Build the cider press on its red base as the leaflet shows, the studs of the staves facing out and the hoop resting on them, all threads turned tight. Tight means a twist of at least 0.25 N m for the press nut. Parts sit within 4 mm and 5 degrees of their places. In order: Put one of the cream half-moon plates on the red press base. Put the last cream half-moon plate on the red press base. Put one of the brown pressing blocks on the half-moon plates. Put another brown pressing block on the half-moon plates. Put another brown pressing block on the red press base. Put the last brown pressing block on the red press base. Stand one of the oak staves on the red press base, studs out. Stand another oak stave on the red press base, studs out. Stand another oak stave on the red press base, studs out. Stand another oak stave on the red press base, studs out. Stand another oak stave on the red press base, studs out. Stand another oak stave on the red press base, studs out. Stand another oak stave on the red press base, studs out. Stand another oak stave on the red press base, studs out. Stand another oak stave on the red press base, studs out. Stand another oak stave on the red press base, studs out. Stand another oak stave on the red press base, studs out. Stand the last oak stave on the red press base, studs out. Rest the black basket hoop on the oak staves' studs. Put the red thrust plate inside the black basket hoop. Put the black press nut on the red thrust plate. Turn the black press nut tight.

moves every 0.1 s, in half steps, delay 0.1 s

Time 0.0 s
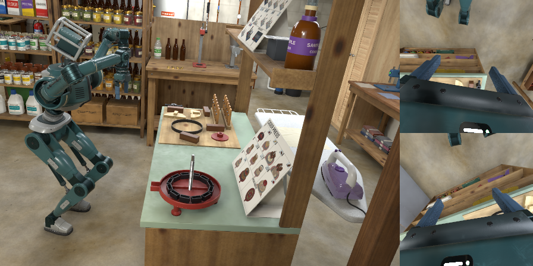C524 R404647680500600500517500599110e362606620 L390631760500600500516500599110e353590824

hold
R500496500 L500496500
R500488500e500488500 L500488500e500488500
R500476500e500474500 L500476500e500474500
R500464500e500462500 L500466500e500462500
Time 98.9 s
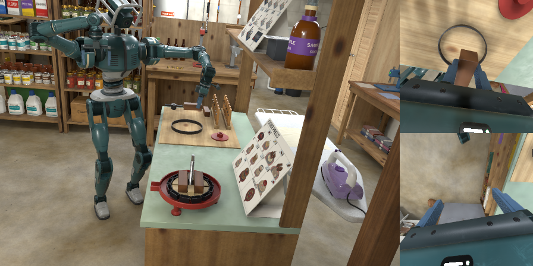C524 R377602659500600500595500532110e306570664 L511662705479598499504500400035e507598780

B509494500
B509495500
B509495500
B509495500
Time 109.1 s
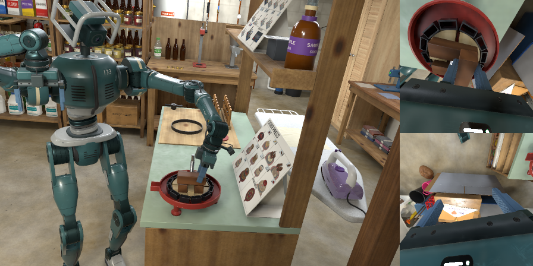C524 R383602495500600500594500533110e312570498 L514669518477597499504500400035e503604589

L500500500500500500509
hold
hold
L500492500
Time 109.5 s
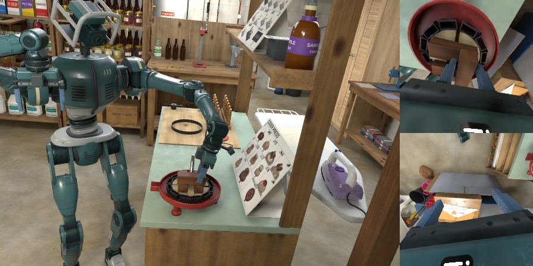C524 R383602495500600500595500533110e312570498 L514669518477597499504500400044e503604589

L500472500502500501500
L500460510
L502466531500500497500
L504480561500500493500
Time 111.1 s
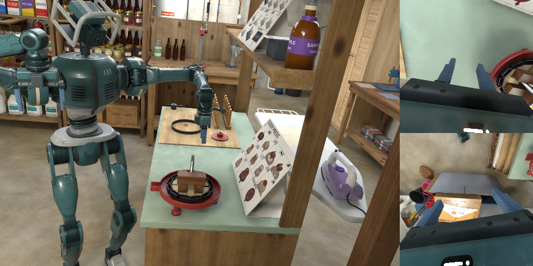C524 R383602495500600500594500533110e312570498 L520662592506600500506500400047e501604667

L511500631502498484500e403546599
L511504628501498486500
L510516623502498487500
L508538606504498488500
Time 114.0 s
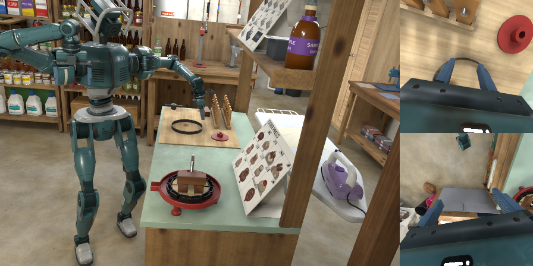C524 R381601572500600500595500533110e310570576 L521682716524597502508500400050e464614774

B463524500
B470519499
B478514499
B486509500
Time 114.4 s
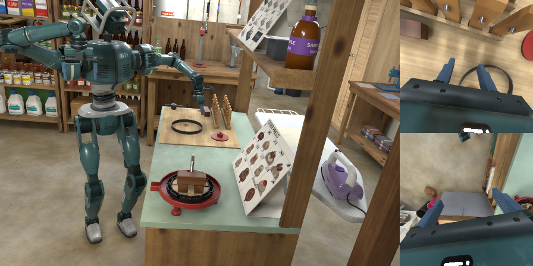C524 R381601592500600500595501532110e310570595 L521682735524597502508500400050e464614794

B493504500
hold
B500501500
B499501500
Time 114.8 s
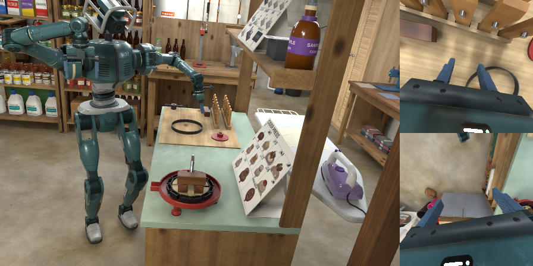C524 R380602596500600500595500532110e309570600 L521682739524597502508500400050e464614798

B497502500
B495503500
B494504500
B494504500
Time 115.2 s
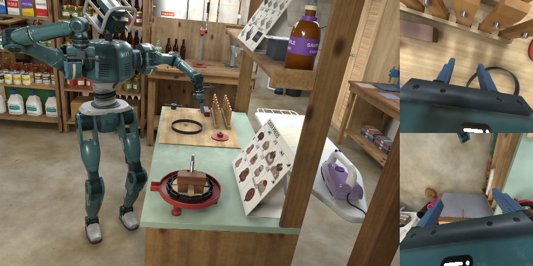C524 R380602597500600500595500532110e310570601 L521682740524597502508501400050e464614799

B494504500
B494504500
B493504500
B492505500
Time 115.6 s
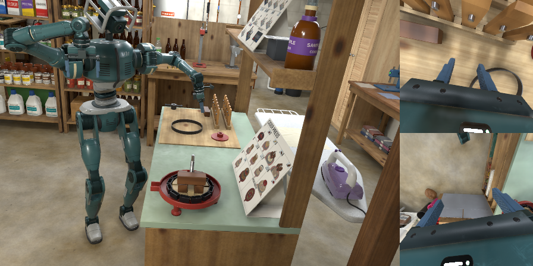C524 R380602600500600500595500532110e310570604 L521682743524597502508501400050e464614802

B491505500
B491506500
B491506500
B491506500
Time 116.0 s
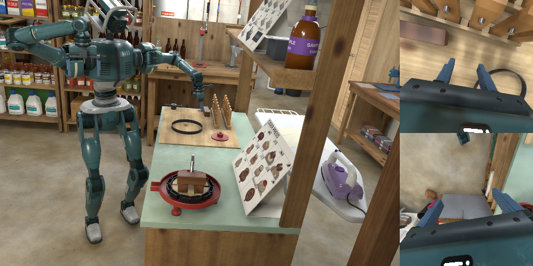C524 R380602605500600500595500532110e309570609 L521682748524597502508501400050e464614807

B491506500
B491506500
B491506500
B491505500
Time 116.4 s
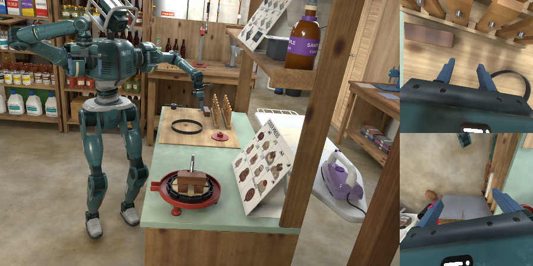C524 R380602609500600500595500532110e309570613 L521682752524597502508501400050e464614811

B491505500
B492505500
B492505500
B493505500
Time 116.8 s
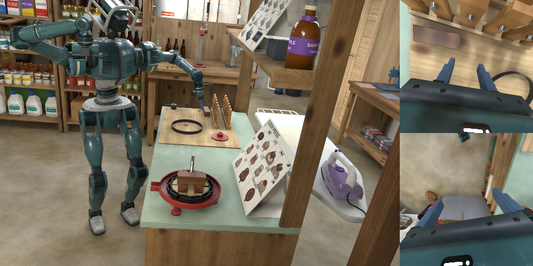C524 R380602614500600500595500532110e309570618 L521682757524597502508501400050e464614816

B493505500
B494504500
B494503500
B495503500
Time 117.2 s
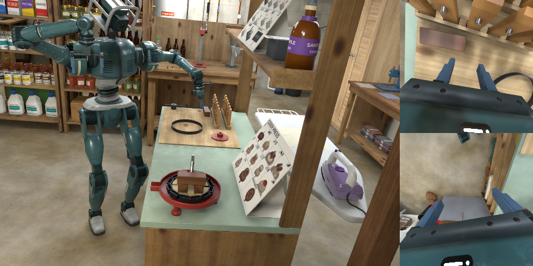C524 R380602617500600500595500532110e309570621 L521682760524597502508501400050e464614819

B496503500
B497502500
B498501500
hold
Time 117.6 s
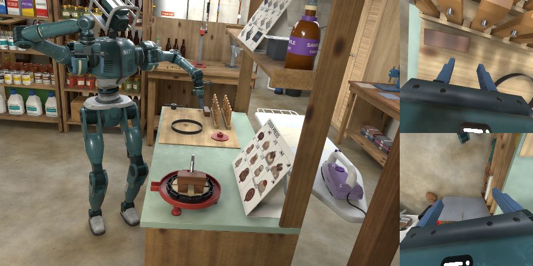C524 R380602619500600500595500532110e309570623 L521682763524597502508501400050e464614821

hold
B499501500
hold
B498502500
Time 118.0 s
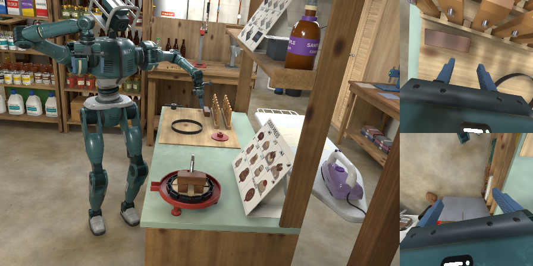C524 R380602620500600500595500532110e309570624 L521682763524597502508501400050e464614822

B497502500
B497502500
B496502500
B496502500
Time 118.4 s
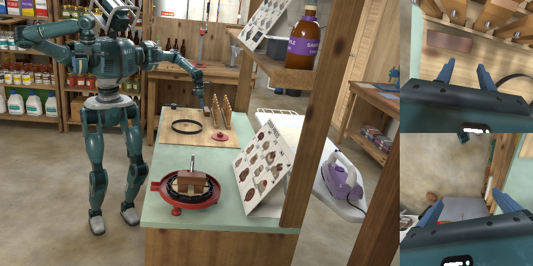C524 R380602621500600500595500532110e309570625 L521682764524597502508501400050e464614823

B496503500
B496503500
B496503500
B496502500
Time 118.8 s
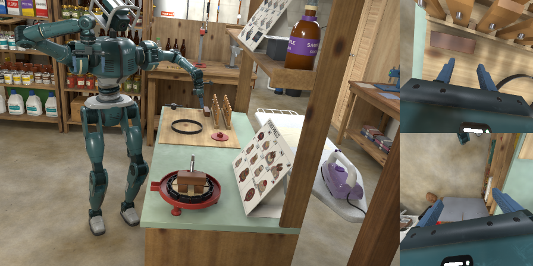C524 R380602623500600500595500532110e309570627 L521682766524597502508501400050e464614825

B496502500
B497502500
B497502500
hold
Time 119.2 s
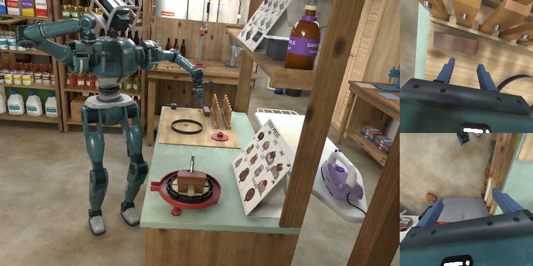C524 R380602625500600500595500532110e309570629 L520682768524597502508501400050e463614827

B499501500
hold
hold
hold
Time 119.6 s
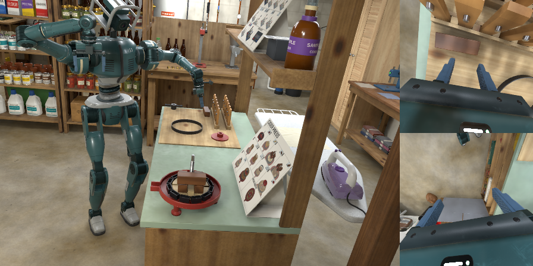C524 R380602626500600500595500532110e309570630 L521682769524597502508501400050e464614828

hold
L528500516
L554500531500498500500
L564500535e511502496
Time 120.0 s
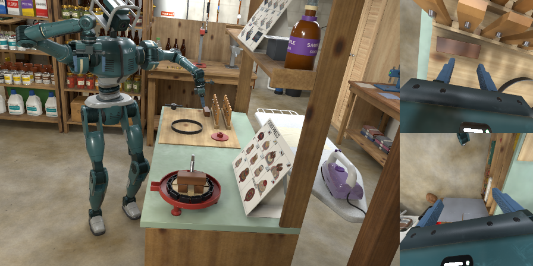C524 R380602626500600500595500532110e309570630 L524682771524597503508501400050e464614828

L556498529498498499500e513504492
L534498518e509502494
Le500502500
hold
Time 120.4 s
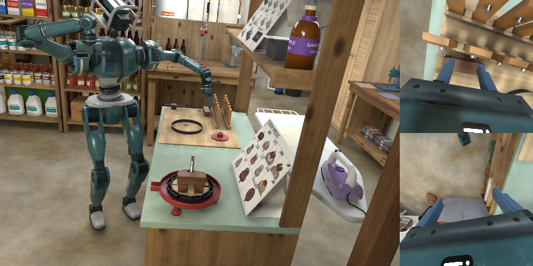C524 R380602626500600500595500532110e309570630 L534682776524597502509500400050e466614826

hold
L499516502501498498500
L498532506501496498500
L498534506
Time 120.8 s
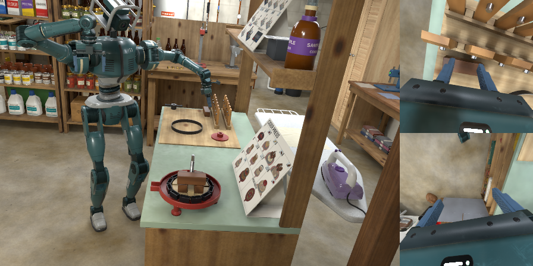C524 R380602626500600500595500532110e309570630 L533684776524597503510500400050e466615826

L498526503
L499520502
L500516500
hold
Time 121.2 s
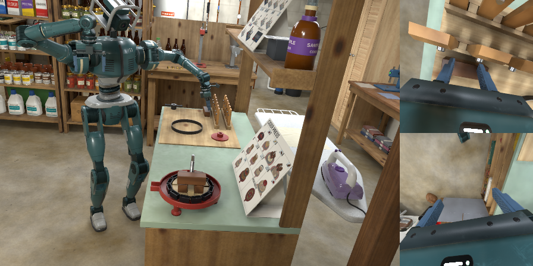C524 R380602626500600500595500532110e309570630 L533689777525597503511500401050e467615826

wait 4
L500504500
hold
L494504498
L484504498
L474504498
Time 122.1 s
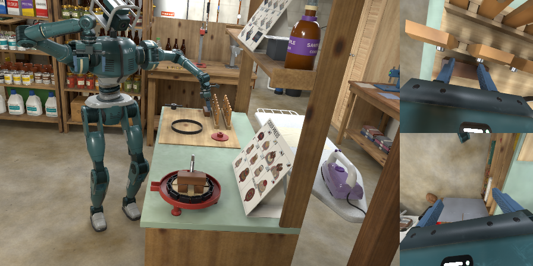C524 R380602626500600500595500532110e309570630 L533689777525597503511501401051e467615826

L470504497
L470504497
L472504497
L478504499
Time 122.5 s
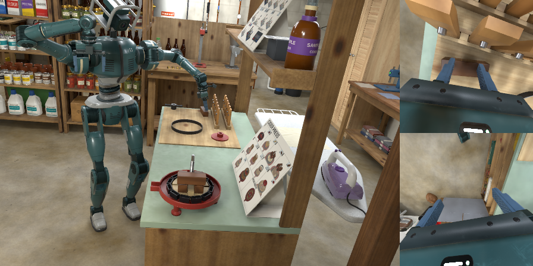C524 R380602626500600500595500532110e309570630 L528690776525597503510501401050e464614827

hold
hold
hold
L497482500499504502500
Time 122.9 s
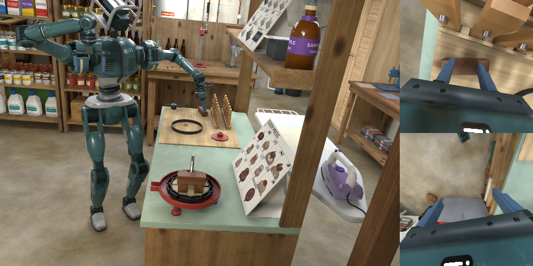C524 R380602626500600500595500532110e309570630 L525690776525597503510501401050e463614828

L498462503499510502500e484494508
L498462506500530500500e477492510
L497476508500552500504e473486512
L494490511502568501500e473484512
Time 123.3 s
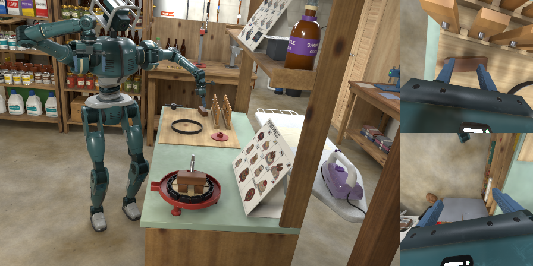C524 R380602626500600500595500532110e309570630 L525684777524597500500500400050e460613829

L493496512502576501503e478484509
L493500512500578503500e481488508
L493500512500580500500e486490505
L492500514500582500500e493490502
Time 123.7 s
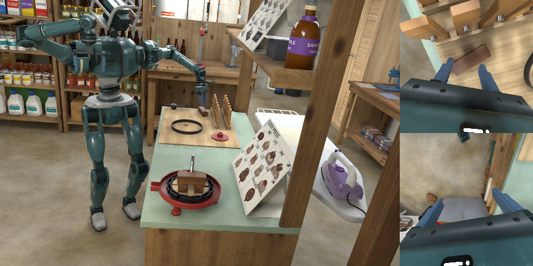C524 R380602626500600500595500532110e309570630 L523683779520597489449500414057e455609831

L492500514503580500504e496494502
L489500514503578500500e504496498
L490500513502576501500e503498500
L493500512502562501500
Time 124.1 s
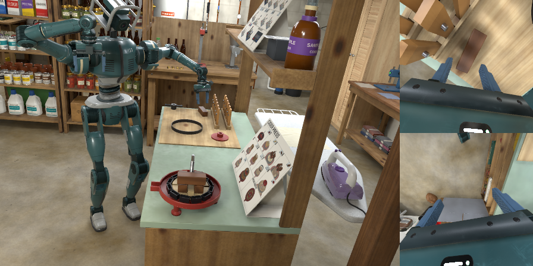C524 R380602626500600500595500532110e309570630 L521683782510598481410501457061e454608832

L496500509501542498500
L496500505501522498500
hold
hold
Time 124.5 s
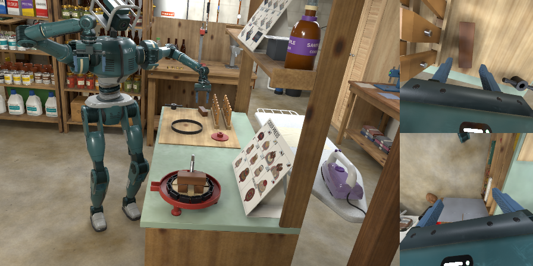C524 R380602626500600500595500532110e309570630 L520683784503598479401501489061e455607832

hold
L501500498499488502500
L502500497500478503500
L502500497502476501500
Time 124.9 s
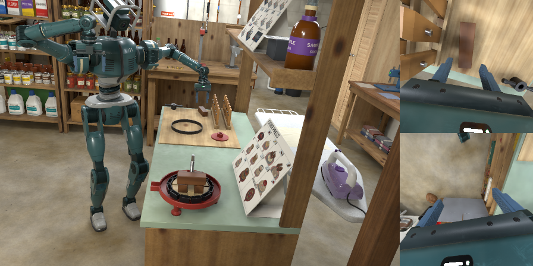C524 R380602626500600500595500532110e309570630 L520683784503598479401500483061e455607832

L504500498500478500500
L502500501500486500500
L500500500e497508500
Le497510500
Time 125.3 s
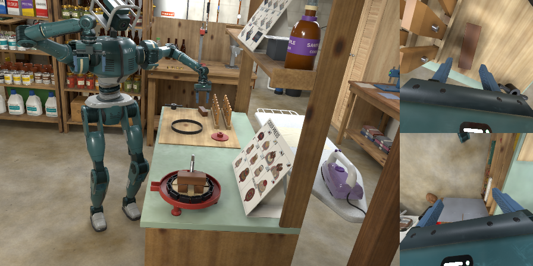C524 R380602626500600500595500532110e309570630 L521683783506598481404500471061e455607832

hold
L500504500
L500524500
L500548500498500499500
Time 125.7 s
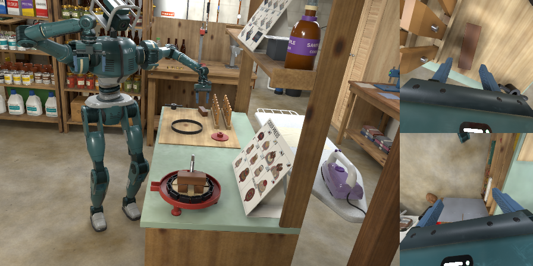C524 R380602626500600500595500532110e309570630 L521684783506598480404500471061e455608832

L500556500
L499550502500500500460
L500530500500500500460
L500510500500500500460
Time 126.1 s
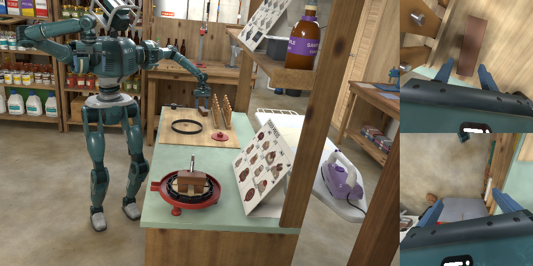C524 R380602626500600500595500532110e309570630 L520694783506598480404500471051e458610831

L500500500500500500460
L500498500500500500463
hold
L500494500
L500472500e489496504
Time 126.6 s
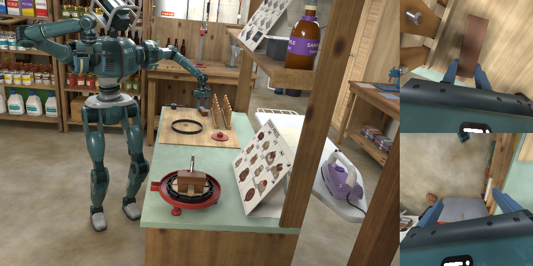C524 R380602626500600500595500532110e309570630 L521695783506598480404500471035e458610830

L500444500e482492507
L499412492500504500500e482484507
L497392478500512500500e489480504
L494394451500524500500
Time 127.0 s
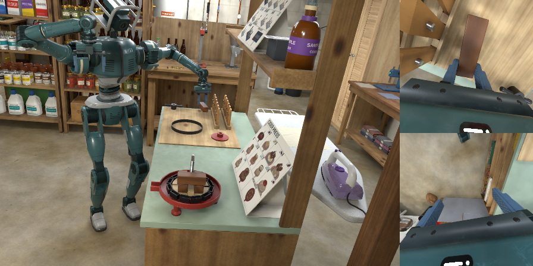C524 R380602626500600500595500532110e309570630 L521684783506598480404500472035e455608832

L493408422500536500500
L491436398499548502500
L491462383499554502500e582502464
L488484376500558500500e594504451
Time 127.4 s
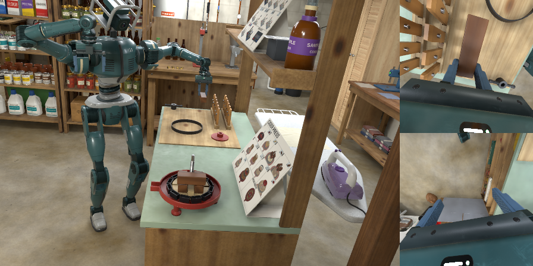C524 R380602626500600500595500532110e309570630 L519664768501598479400500497035e462604829

L489496374500560500500e597502441
L487500375497560500500e597500428
L488498376497560500500
L488500376498558499500
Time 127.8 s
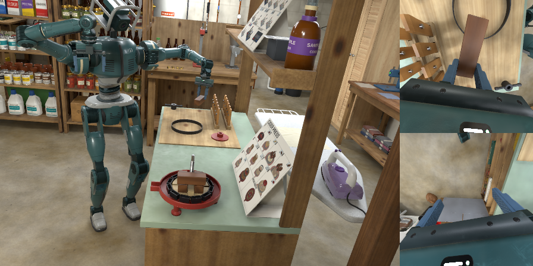C524 R380602626500600500595500532110e309570630 L517662741491598481408500540035e483604817

L489500374498558499500
L490500377498558499500
L490498377498560499500
L490500377498560499500e553496372
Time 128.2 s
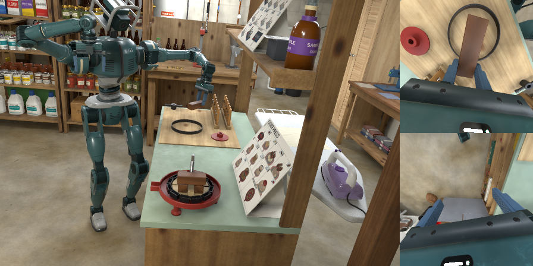C524 R380602626500600500595500532110e309570630 L515662715484598486434500575035e501604795

L491500376500560500500e541494366
L490498377498558499500e526496362
L491498386498554499500e513500370
L493498410498544499500e503500397
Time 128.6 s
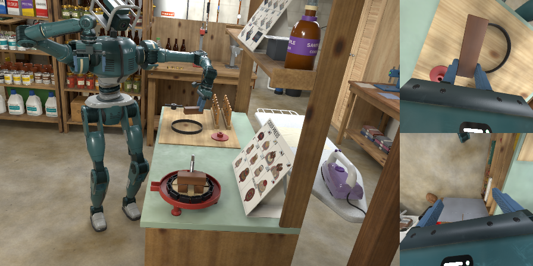C524 R380602626500600500595500532110e309570630 L513662688480598495473500596035e510603766

L496500439498530499500e497500428
L498500469498514499500e496500465
Le498500489
hold
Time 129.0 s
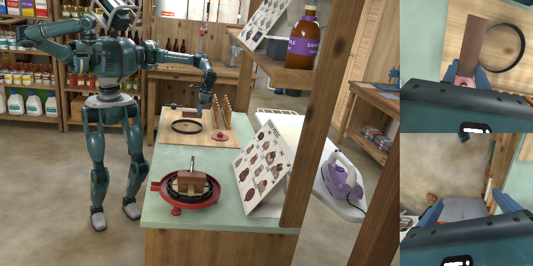C524 R380602626500600500595500532110e309570630 L512662674480598499496500600035e510603749

L499500502499500502500
hold
hold
hold
